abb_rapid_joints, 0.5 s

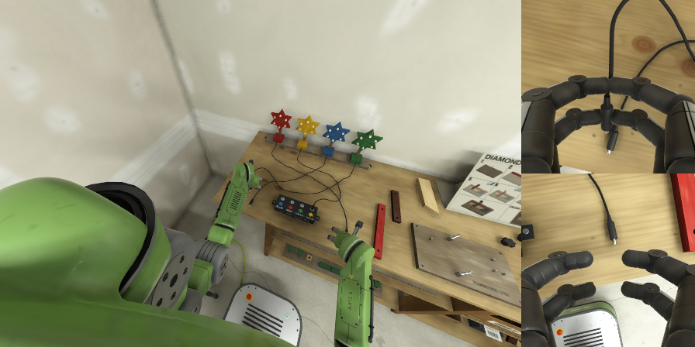R joints -7 -34 33 105 142 89 -100, 454 -204 71, 52 -14 -84, -18 -98 6, 26, tips 18 -21 131, 18 21 130, -18 21 130, -18 -21 131. L joints 7 -18 52 68 152 88 -111, 566 269 67, 44 10 -89, 21 -98 0, 0, tips 19 6 130, 18 -5 130, -18 -12 129, -18 10 129. Torso joints 783. Base. Camera 102 29 804, 58 24 -78, 38 -92 0
T_ROB_R: MoveAbsJ [-6.8,-34.0,33.3,105.4,141.7,88.8,-99.7], vmax, fine, tool0;
T_ROB_R: g_MoveTo 25.8;
T_ROB_R: Set_thumb [18.4,-21.0,130.6];
T_ROB_R: Set_index [18.4,20.8,130.4];
T_ROB_R: Set_middle [-18.4,20.9,130.3];
T_ROB_R: Set_ring [-18.4,-21.2,130.7];
T_ROB_L: MoveAbsJ [7.2,-18.1,51.6,67.6,151.6,88.4,-110.8], vmax, fine, tool0;
T_ROB_L: g_MoveTo 0.0;
T_ROB_L: Set_thumb [18.7,6.3,130.1];
T_ROB_L: Set_index [18.4,-5.1,130.0];
T_ROB_L: Set_middle [-18.4,-11.9,129.1];
T_ROB_L: Set_ring [-18.4,9.9,129.1];
Set_torso [783.0];
Set_base [0.0,0.0,0.0];

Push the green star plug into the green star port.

T_ROB_R: MoveAbsJ [-6.8,-33.9,33.2,105.3,141.7,88.8,-99.7], vmax, fine, tool0;
T_ROB_R: g_MoveTo 26.0;
T_ROB_R: Set_thumb [18.4,-21.6,130.5];
T_ROB_R: Set_index [18.4,20.7,130.4];
T_ROB_R: Set_middle [-18.4,21.4,130.0];
T_ROB_R: Set_ring [-18.4,-22.0,130.5];
T_ROB_L: MoveAbsJ [-12.0,-28.3,44.5,82.6,139.9,64.6,-75.2], vmax, fine, tool0;
T_ROB_L: Set_thumb [18.6,-10.5,117.0];
T_ROB_L: Set_index [18.4,20.7,108.8];
T_ROB_L: Set_middle [-18.4,13.1,112.0];
T_ROB_L: Set_ring [-18.4,-14.5,110.8];
Set_base [0.0,0.1,0.0];
